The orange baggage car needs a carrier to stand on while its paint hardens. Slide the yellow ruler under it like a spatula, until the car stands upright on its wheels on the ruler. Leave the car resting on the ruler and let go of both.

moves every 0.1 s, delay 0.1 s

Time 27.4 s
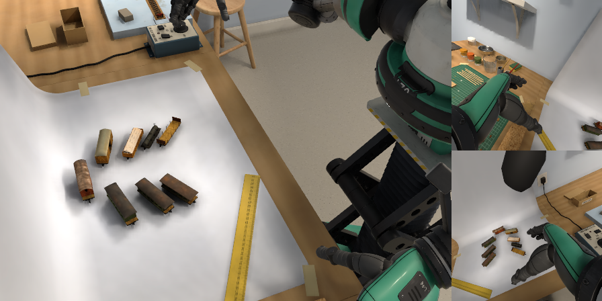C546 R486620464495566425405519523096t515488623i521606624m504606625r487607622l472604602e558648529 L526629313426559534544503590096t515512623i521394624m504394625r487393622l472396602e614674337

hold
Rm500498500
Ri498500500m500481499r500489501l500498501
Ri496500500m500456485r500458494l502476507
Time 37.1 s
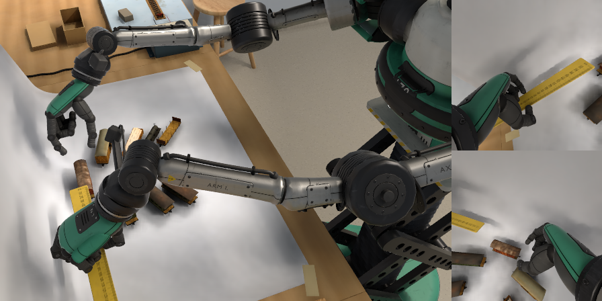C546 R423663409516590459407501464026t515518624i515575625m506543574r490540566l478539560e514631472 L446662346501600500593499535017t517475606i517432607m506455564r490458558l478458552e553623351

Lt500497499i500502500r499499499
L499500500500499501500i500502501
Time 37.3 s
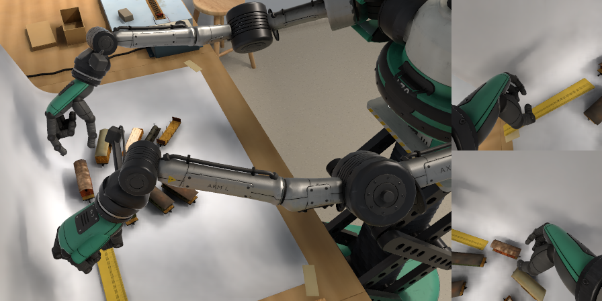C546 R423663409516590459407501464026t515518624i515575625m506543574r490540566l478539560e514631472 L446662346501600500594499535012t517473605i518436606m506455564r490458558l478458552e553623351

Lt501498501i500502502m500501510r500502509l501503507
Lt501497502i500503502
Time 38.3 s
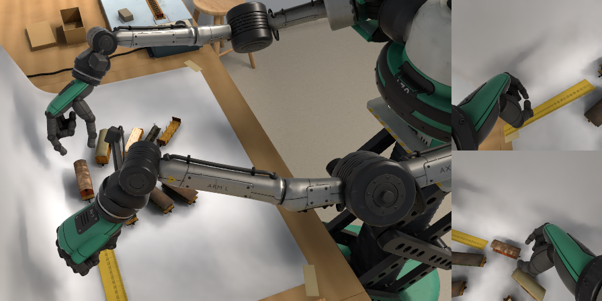C546 R423663409516590459407501464026t515518624i515575625m506543574r490540566l478539560e514631472 L445662346500600500593500536000t518464606i519447608m506456574r490460566l479461560e553624351

L502504500t500507500i498487499
L505510500t499513500i497483499
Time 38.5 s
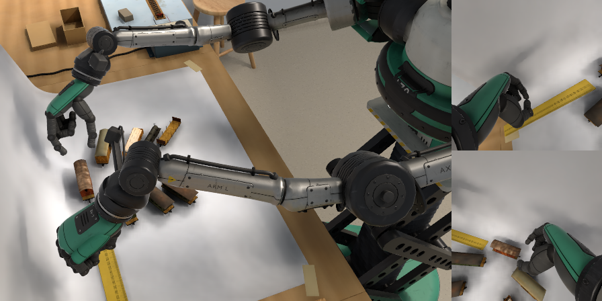C546 R423663409516590459407501464026t515518624i515575625m506543574r490540566l478539560e514631472 L445662346500600500593500536000t518464606i519444608m506456574r490460566l479461560e553624351

L507515500t499516502i498483500
L508517499t498513501i499487500
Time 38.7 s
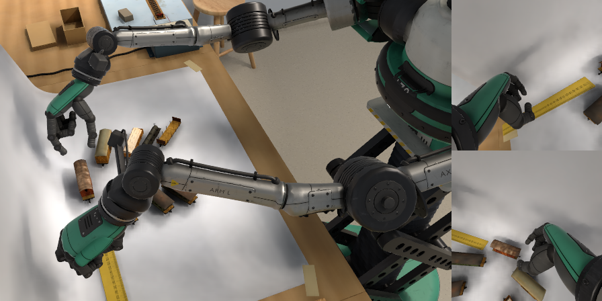C546 R423663409516590459407501464026t515518624i515575625m506543574r490540566l478539560e514631472 L447664347500600500593500536013t517473607i517433607m506456574r490460566l479461560e554626350

L507518500t499508500i499493500
L506519500
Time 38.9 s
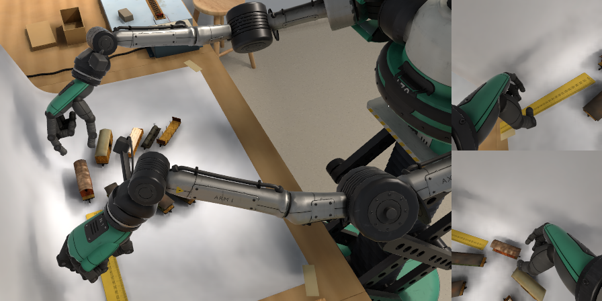C546 R423663409516590459407501464026t515518624i515575625m506543574r490540566l478539560e514631472 L448668346500600500593500536026t516481608i516424608m506456574r490460566l479461560e555630348

L503517500
L501513500
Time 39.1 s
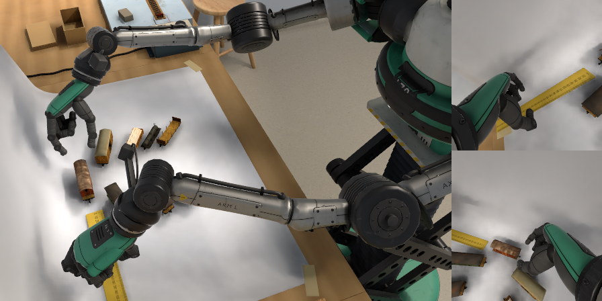C546 R423663409516590459407501464026t515518624i515575625m506543574r490540566l478539560e514631472 L449672346500600500593500536028t516483607i516423608m506456574r490460566l479461560e557633347

L501508500
L501504500
